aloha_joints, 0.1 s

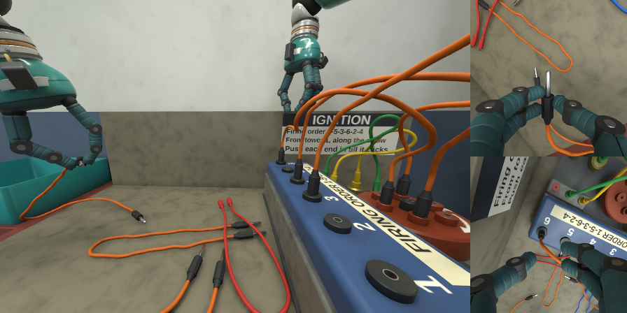R joints 115 46 -88 51 -67 96 7, 602 -188 1101, -2 6 -100, -93 -38 -1, 28, tips 0 -23 145, 12 22 147, -12 22 147. L joints 67 70 -37 107 90 -91 -2, 485 246 1006, 16 -21 -96, -61 75 -26, 9, tips 0 13 145, 12 -12 146, -12 -14 146. Torso joints 470. Base. Head -4 13. Camera 200 -7 1072, 97 -7 -23, -7 -100 0
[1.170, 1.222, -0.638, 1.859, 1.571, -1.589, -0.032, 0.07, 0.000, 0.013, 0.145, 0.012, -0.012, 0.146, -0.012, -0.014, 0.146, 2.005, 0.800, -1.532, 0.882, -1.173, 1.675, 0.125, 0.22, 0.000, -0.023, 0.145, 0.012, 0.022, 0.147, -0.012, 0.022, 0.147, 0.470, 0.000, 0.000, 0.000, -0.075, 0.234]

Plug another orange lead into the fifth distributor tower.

[1.103, 1.216, -0.568, 1.924, 1.567, -1.444, -0.294, 0.00, 0.000, 0.005, 0.142, 0.012, -0.004, 0.143, -0.012, -0.009, 0.144, 2.075, 0.753, -1.508, 0.862, -1.205, 1.755, -0.146, 0.22, 0.000, -0.023, 0.145, 0.012, 0.022, 0.146, -0.012, 0.022, 0.147, 0.470, 0.000, 0.000, 0.000, -0.075, 0.234]
